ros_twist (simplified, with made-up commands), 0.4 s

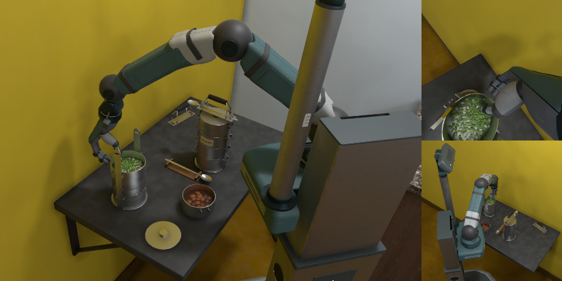R 296 543 144, -27 -38 -89, 48 75 -46, 31, tips 15 24 124, 22 70 125, 4 70 125. Base. Camera -683 583 964, 75 -27 -60, -27 -96 9

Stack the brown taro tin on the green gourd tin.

twist: {linear: {x: 0.000, y: 0.001, z: 0.042}, angular: {x: 0.00, y: 0.00, z: 0.00}}
gripper: {position: 0.033}
thumb: {thumb_x: 0.000, thumb_y: 0.000, thumb_z: 0.000}
index: {index_x: 0.000, index_y: 0.000, index_z: 0.000}
middle: {middle_x: 0.000, middle_y: 0.000, middle_z: 0.000}
cmd_vel: {linear: {x: 0.000, y: 0.000}, angular: {z: 0.000}}
